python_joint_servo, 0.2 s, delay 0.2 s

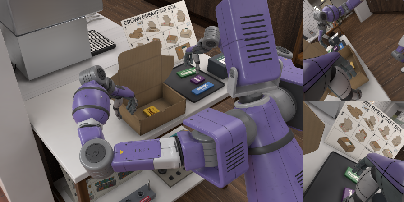R joints 108 50 -64 101 55 -84 52, 607 -227 961, -1 0 -100, 99 -12 -1, 68, tips 15 5 125, 21 89 126, 4 89 125, -13 89 122. L joints 106 61 -56 98 115 -89 -51, 475 225 992, 0 0 -100, 0 100 0, 36, tips 15 -21 124, 21 -72 125, 4 -73 125, -12 -73 121. Torso joints 354. Base. Camera -370 709 1783, 65 -46 -60, -59 -81 -2
right.servo_j([1.892, 0.876, -1.125, 1.761, 0.961, -1.471, 0.911])
right.gripper.move(0.068)
right.move_thumb(0.015, 0.005, 0.125)
right.move_index(0.021, 0.089, 0.126)
right.move_middle(0.004, 0.089, 0.125)
right.move_ring(-0.013, 0.089, 0.122)
left.servo_j([1.850, 1.067, -0.975, 1.705, 2.011, -1.549, -0.894])
left.gripper.move(0.036)
left.move_thumb(0.015, -0.021, 0.124)
left.move_index(0.021, -0.072, 0.125)
left.move_middle(0.004, -0.073, 0.125)
left.move_ring(-0.012, -0.073, 0.121)
torso.move(0.354)
base.move(0.000, 0.000, 0.000)

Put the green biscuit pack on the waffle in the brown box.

right.servo_j([1.926, 0.767, -1.155, 1.356, 0.964, -1.300, 0.687])
right.gripper.move(0.069)
left.servo_j([1.855, 1.067, -0.973, 1.707, 2.013, -1.552, -0.890])
torso.move(0.352)
